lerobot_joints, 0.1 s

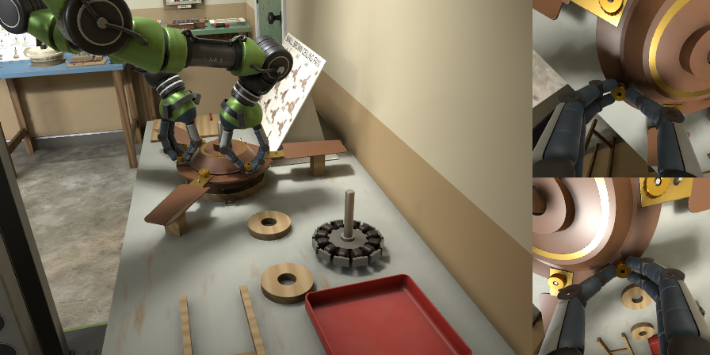R joints -18 17 61 18 -110 29, 472 -62 88, 6 -1 -100, 98 -17 6, 12, tips 0 -15 144, 12 14 146, -12 14 147. L joints -36 -17 99 7 -45 169, 334 32 89, -4 4 -100, 73 -69 -5, 11, tips 0 14 145, 12 -14 146, -12 -15 147. Torso joints 833. Base. Camera 312 -995 526, 19 87 -45, 97 -23 -4
{"right_j1.pos": -18.3, "right_j2.pos": 16.7, "right_j3.pos": 60.9, "right_j4.pos": 17.5, "right_j5.pos": -109.9, "right_j6.pos": 29.4, "right_grip.pos": 9, "right_thumb_x.pos": 0.0, "right_thumb_y.pos": -14.7, "right_thumb_z.pos": 144.5, "right_index_x.pos": 11.5, "right_index_y.pos": 14.3, "right_index_z.pos": 146.0, "right_middle_x.pos": -11.5, "right_middle_y.pos": 14.4, "right_middle_z.pos": 146.6, "left_j1.pos": -35.5, "left_j2.pos": -17.4, "left_j3.pos": 98.7, "left_j4.pos": 6.5, "left_j5.pos": -44.7, "left_j6.pos": 169.0, "left_grip.pos": 9, "left_thumb_x.pos": 0.0, "left_thumb_y.pos": 14.2, "left_thumb_z.pos": 144.8, "left_index_x.pos": 11.5, "left_index_y.pos": -13.7, "left_index_z.pos": 145.6, "left_middle_x.pos": -11.5, "left_middle_y.pos": -15.0, "left_middle_z.pos": 146.5, "t1.pos": 832.7, "forward.pos": 0.0, "left.pos": 0.0, "turn_left.pos": 0.0}

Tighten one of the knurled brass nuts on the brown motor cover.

{"right_j1.pos": -16.3, "right_j2.pos": 14.5, "right_j3.pos": 64.0, "right_j4.pos": 26.8, "right_j5.pos": -103.8, "right_j6.pos": 47.6, "right_grip.pos": 0, "right_thumb_x.pos": 0.0, "right_thumb_y.pos": -0.3, "right_thumb_z.pos": 138.3, "right_index_x.pos": 11.5, "right_index_y.pos": 2.4, "right_index_z.pos": 141.0, "right_middle_x.pos": -11.5, "right_middle_y.pos": 1.0, "right_middle_z.pos": 141.2, "left_j1.pos": -31.2, "left_j2.pos": -16.5, "left_j3.pos": 98.1, "left_j4.pos": 24.6, "left_j5.pos": -52.1, "left_j6.pos": 136.5, "left_grip.pos": 0, "left_thumb_x.pos": 0.0, "left_thumb_y.pos": 0.2, "left_thumb_z.pos": 138.7, "left_index_x.pos": 11.5, "left_index_y.pos": -4.5, "left_index_z.pos": 141.7, "left_middle_x.pos": -11.5, "left_middle_y.pos": 0.0, "left_middle_z.pos": 140.5, "t1.pos": 832.7, "forward.pos": -0.1, "left.pos": -0.1, "turn_left.pos": 0.0}
